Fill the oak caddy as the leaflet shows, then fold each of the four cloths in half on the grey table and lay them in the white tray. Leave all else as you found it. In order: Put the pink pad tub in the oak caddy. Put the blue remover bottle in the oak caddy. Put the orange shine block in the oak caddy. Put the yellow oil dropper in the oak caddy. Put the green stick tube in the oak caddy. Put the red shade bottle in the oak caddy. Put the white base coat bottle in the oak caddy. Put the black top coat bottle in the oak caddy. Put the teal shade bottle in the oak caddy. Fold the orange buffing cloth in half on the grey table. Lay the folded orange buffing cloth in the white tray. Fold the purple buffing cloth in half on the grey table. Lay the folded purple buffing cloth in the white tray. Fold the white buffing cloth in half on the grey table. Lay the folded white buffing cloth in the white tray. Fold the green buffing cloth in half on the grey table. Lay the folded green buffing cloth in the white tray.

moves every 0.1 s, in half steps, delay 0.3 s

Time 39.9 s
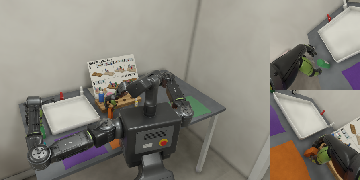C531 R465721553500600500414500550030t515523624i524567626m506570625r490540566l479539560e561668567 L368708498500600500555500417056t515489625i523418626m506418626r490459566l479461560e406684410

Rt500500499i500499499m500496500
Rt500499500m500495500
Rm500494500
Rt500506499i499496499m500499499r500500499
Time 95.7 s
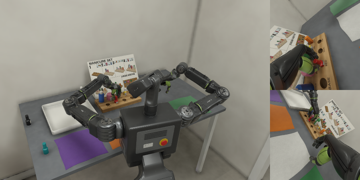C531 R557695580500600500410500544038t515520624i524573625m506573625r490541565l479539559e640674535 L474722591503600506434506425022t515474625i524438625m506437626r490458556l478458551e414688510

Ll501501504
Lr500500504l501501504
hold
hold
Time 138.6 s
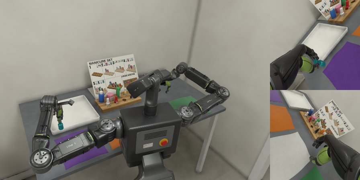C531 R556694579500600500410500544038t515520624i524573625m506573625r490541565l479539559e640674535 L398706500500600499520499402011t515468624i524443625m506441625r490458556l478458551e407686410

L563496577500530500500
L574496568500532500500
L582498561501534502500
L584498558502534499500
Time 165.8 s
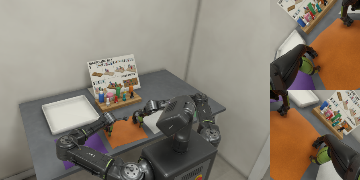C531 R513735533500600500438500579035t515522625i524572625m506572625r490540566l479539559e606679522 L469737509500600500527500404037t515479624i524427626m506428625r490460566l479461559e432681421

Lt500516496i499488497m499484498r498436525l492434525
Li500495498m499490498r500469504l492448502
Lt500504499r501488498l500479495
Lm500497500r500495499l501495498
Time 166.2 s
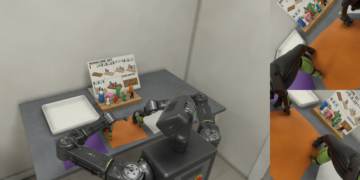C531 R513735533500600500438500579035t515522625i524572625m506572625r490540566l479539559e606679522 L469737509500600500527500404091t515507625i521399626m504402627r487417623l475434608e432681421

Ll501497498
Rt500495501i500507502m500503501r500500502 Lr500498500
Rt500484501i499516502m500513502r499498516l501498509
Rt500474500i498526500m499521502r497517544l500503531
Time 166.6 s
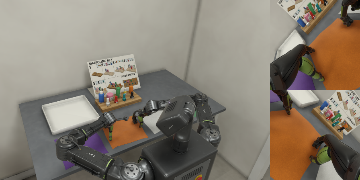C531 R513735533500600500438500579035t515522625i524572625m506572625r490540566l479539559e606679522 L469737509500600500527500404096t515512623i521398626m504394625r487394622l472398604e432681421

Rt500473498i497525498m498524501r496550552l496531547
Rt500481497i498515498m498517500r498565535l491559535
Ri499507499m499514498r500543511l492559510
Ri500503499r501518499l497535494
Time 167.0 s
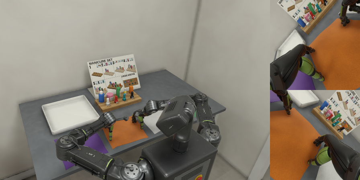C531 R513735533500600500438500579074t515502626i523594627m506589627r489545600l480538582e606679522 L469737509500600500527500404096t515512623i521398626m504394626r487393622l472398604e432681421

Rr500509498l501510495
Rl501505497
hold
hold
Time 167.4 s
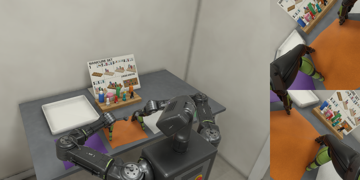C531 R513735533500600500438500579096t515488623i521605624m504606626r488601622l471601604e606679522 L469737509500600500527500404096t515512623i521398626m504394626r487393622l472398604e432681421

R493496495503502501500 L506496503503500501500
R485496490 L510498506503498501500
R488502491 L509502504
R497508495 L503506501
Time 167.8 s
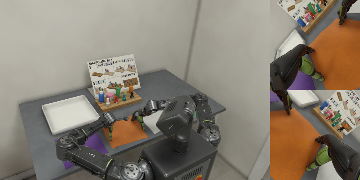C531 R513735533500600500439500579096t515488623i521606624m504607625r487607621l472604602e606679522 L469737509500600501527501404096t515512623i521398626m504394626r487393622l472398604e432681421

R501508497 L501508497
R502506499 L501506497
hold
hold
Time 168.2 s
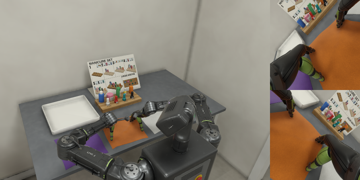C531 R511736532499600501439499579096t515488623i521606624m504607625r487607621l472604602e603680522 L470738510499600501528501404096t515512623i521398626m504394626r487393622l472398604e432682423

R502502499 L500500500
R502504499m499500500 L500502500
hold
hold
Rt500511501i500485501m500488500r500487500l500492504 Lt500488502i500509500m500512500r500512500l500510505
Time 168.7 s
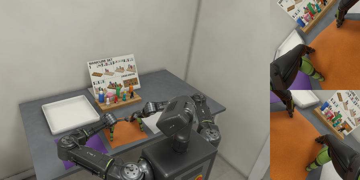C531 R511736532499600501439498579096t515488623i521606624m504606625r487607621l472604602e603680522 L470739510500600501528501404096t515512623i521398626m504394626r487393622l472398604e432682423

L501502497
Rt500515501i500488500m500487500r500488500 Lt500485502i500510500m500512500r500511500l500505502
Rt500507501m500488501l500494503 Lt500495501i500497499m500499500r500504500
Rt500507500m500494500r500496500 Lt500491501i500499500m500501500r500503500l500499500
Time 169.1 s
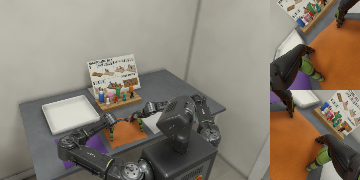C531 R511736532499600502439498579096t515488623i521605624m504606625r487606621l472604602e603681522 L470739510500600501528501404096t515513623i521399626m504394626r487394622l472399604e432682423

Rm500499500 Lt500488501i500502500m500502500r500503500
Rt500506500i500497500m500499500r500496500l501496501
Rt501511501i500493500m500496501r500496500l501495501 Lt501489501
Rm500495501r500496500 Lt501490501i500502500m500503500r500501500l500501500
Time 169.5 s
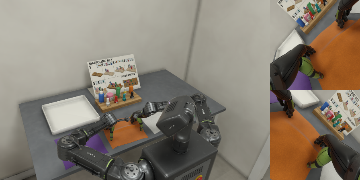C531 R511736532499600502439498579079t515499624i521590625m504596625r487591622l472593608e603681522 L470739510500600501528501404085t515504624i521405626m504404625r487407622l473409609e432682423

Rt501510500i500495500r500497500l500498500 Lt501490501r500502500
Rt500509500i500497500m500494500l500499500
Rt500507500r500498500l500498500 Lt501489501i500501500m500502500l500501501
Rt500504500m500493500r500497500l500497500
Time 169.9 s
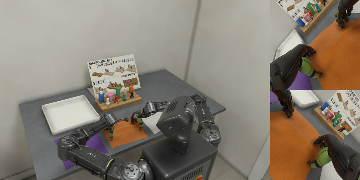C531 R511736532499600501439498579071t515504624i521584625m504597625r487587621l473588609e603681522 L470739509500600501528501404079t514501624i521410626m504405625r487410622l473408608e432682423

Rt500503500r500497500 Li500501500m500502500
Rl500498500 Li500501500r500501500
Rt500506500i500497500m500495500r500498500
R502502499t500509500i500496500 L498502501i500501500m500502500
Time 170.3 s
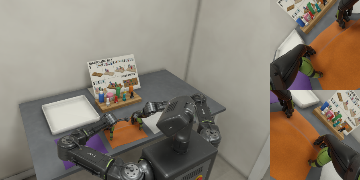C531 R511736532499600501439498579066t515508624i521583625m504594625r487584621l473585609e603681522 L470739509500600501528501404077t514500624i521411626m504407625r488411622l473410609e432682423

Rm500495500 L500500500t501489500
Rt501509500i500496500m500495500r500498500l500498500 Lr500501500
Rt501508500i500496500m500495500 Lt501490500i500502500m500502500r500502500l500502500
R502502499t501508500i500496500m499495500r500497500l500497500 Lt501491500i500503500m500503500r500503500l500503500
Rt501508499i500496499m499495500 Lt501491500i500503500m500503500r500503500l500503500
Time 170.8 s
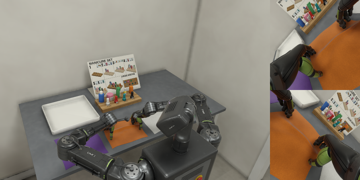C531 R511736532499600501439499579059t515511624i521580625m505590625r487581621l473583609e603681522 L470738509500600501528501404071t515497625i521412626m504409625r488412622l473410609e432682423

Rt501508499i500496500m500496500r500497500l500497500 Lt501491500i500503500m500503500r500503500l500502500
Rt500508499i500496500m500496500r500497500l500497500 Lt501490500i500503500m500503500r500503500l500503500
Rt500506500i500496500m500495500r500496500l500497500 Li500503500m500503500r500503500
Rt500505500m500495500l500497500 Lt501490500i500503500m500503500r500503500l500502500
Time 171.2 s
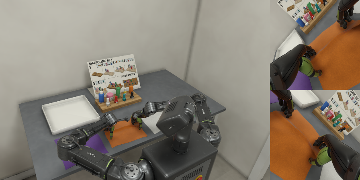C531 R511736532499600501439499579050t515515624i521576625m504586625r487578622l473580609e603680522 L470738510500600501528501404065t515493624i521415626m504412625r488415622l473414609e432682423

Rt500502500m500495500r500497500l500497500 Lt500490500i500503500m500503500r500503500l500502500
Rr500497500l500497500 Lt500490500i500503500m500503500r500503500l500503500
Rt500501500r500497500l500497500 Lt501490499i500503499r500503500l500503500
Rt499500500m500497500 L498502501t501490499m500503500r500503500l500503500
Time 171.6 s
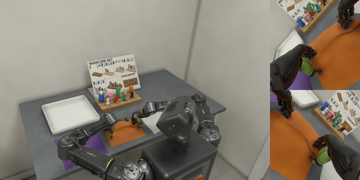C531 R511736532499600501439499579042t515520624i521572625m504583625r488574622l473576609e603681522 L470738509500600501528501404058t515490625i521419626m504416625r488419622l473417609e432682423

Lt501490499i500503500m500503500r500503500l500503500
Lt500491499i500503500m500504499r500503500l500503500
Lt500491499i500504500r500503500l500503500
Rt500499500 Lm500503500r500503500l500503500
